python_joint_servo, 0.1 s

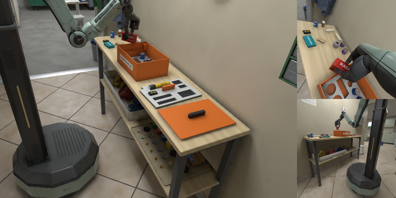R joints 4 16 118 22 -105 -25, 580 52 989, -6 0 -100, 84 54 -5, 15, tips 19 33 149, 21 80 150, 8 54 76, -13 51 68. Torso joints 683. Base. Camera -27 -1326 1471, 41 72 -55, 89 -46 6
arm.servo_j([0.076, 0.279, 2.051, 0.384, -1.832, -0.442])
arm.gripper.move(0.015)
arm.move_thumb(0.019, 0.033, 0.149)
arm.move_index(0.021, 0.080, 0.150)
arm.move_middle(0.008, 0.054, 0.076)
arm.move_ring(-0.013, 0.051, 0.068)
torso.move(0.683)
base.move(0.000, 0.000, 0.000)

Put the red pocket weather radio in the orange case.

arm.servo_j([0.094, 0.283, 2.054, 0.313, -1.823, -0.338])
arm.gripper.move(0.000)
arm.move_thumb(0.022, 0.051, 0.144)
arm.move_index(0.023, 0.062, 0.145)
arm.move_middle(0.008, 0.053, 0.077)
arm.move_ring(-0.013, 0.051, 0.067)
